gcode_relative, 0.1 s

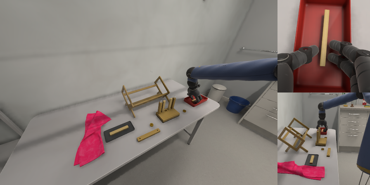R 1023 -314 33, 38 -37 -85, -71 -70 -1, 21, tips 0 -23 176, 15 21 179, -15 20 177. Base. Camera 143 20 596, 81 23 -54, 27 -96 0

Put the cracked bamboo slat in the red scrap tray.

G91 G1 X0.0 Y0.0 Z0.0 A0.0 B0.0 C0.0 S25.0
